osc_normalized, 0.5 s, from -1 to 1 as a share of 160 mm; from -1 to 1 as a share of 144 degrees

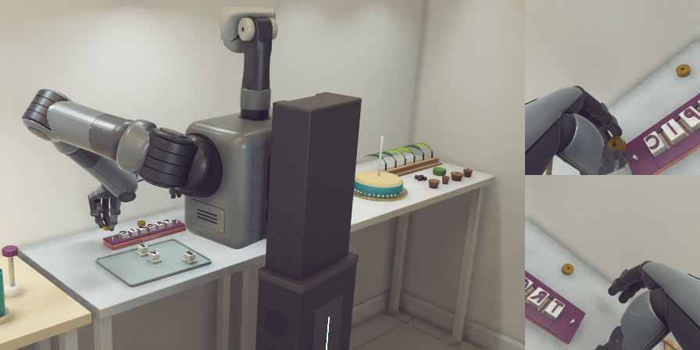R 538 -280 95, -1 0 -100, 99 -14 -1, 75, tips 16 1 124, 28 92 125, 6 92 125, -13 40 67. L 583 -26 68, 1 0 -100, -99 13 -1, 17, tips 17 -29 123, 25 -63 125, 6 -63 125, -14 -42 56. Base. Camera -837 1081 763, 60 -75 -29, -77 -63 4

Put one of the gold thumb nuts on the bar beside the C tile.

[0.000, 0.000, 0.000, 0.000, 0.000, 0.000, -0.56, 0.000, 0.000, 0.000, 0.000, 0.000, 0.000, 0.000, 0.000, 0.000, 0.000, 0.000, 0.000, -0.032, -0.016, -0.029, 0.000, 0.000, 0.000, 0.95, 0.000, 0.000, 0.000, 0.000, 0.000, 0.000, 0.000, 0.000, 0.000, 0.000, 0.000, 0.000, 0.000, 0.000, 0.000]
